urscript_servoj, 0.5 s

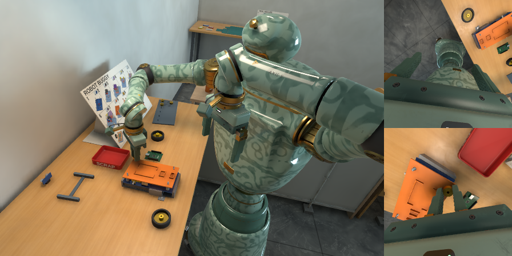R joints 81 52 -81 115 -138 109 -153, 444 -227 90, 0 0 -100, 0 -100 0, 21. L joints 143 33 -98 121 162 -104 117, 334 102 349, 0 0 -100, 0 -100 0, 110. Torso joints 291. Base. Camera 682 445 728, -49 -66 -57, -84 54 9
servoj([1.4105, 0.9010, -1.4154, 2.0076, -2.4092, 1.9047, -2.6649]) # right
rq_move(207) # right
servoj([2.4896, 0.5758, -1.7067, 2.1136, 2.8333, -1.8214, 2.0430]) # left
rq_move(0) # left
set_torso([0.291])
set_base([0.000, 0.000, 0.0000])

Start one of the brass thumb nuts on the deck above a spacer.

servoj([1.3980, 0.9000, -1.4187, 2.0055, -2.4156, 1.8919, -2.6588]) # right
rq_move(255) # right
servoj([2.4885, 0.5751, -1.7071, 2.1123, 2.8325, -1.8215, 2.0423]) # left
set_base([0.000, 0.000, 0.0004])
